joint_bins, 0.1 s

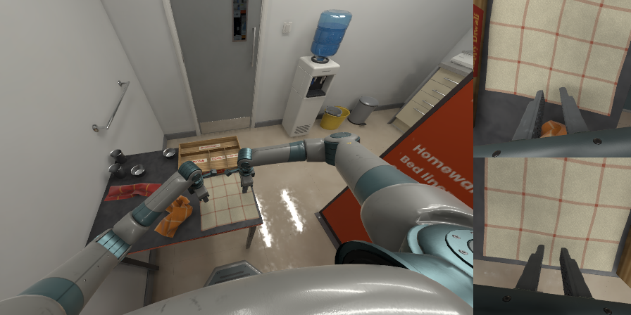R joints 62 31 -98 97 62 -71 -17, 533 -142 863, 0 0 -100, 100 -1 0, 29. L joints 30 19 -53 100 35 -98 -15, 521 71 870, 6 -6 -100, -94 -34 -3, 28. Torso joints 914. Base. Head -12 50. Camera 132 -17 1634, 62 -13 -77, -21 -98 0

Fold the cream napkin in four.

128 128 128 128 128 128 128 58 131 127 124 124 130 128 119 56 128 128 128 128 128 128
